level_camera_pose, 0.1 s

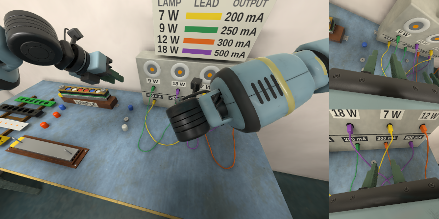R 115 308 288, 33 64 69, 94 -29 -19, 31. L -179 217 366, 34 75 57, 94 -28 -19, 31. Base. Head 0 46. Camera 460, 0 72 70, 100 0 0
R529577322533564569594471481031 L455554341534575557594472481031 B500500500 E500500

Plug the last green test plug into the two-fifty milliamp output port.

R538573321534564569594471481031 L449551339534575557594472481031
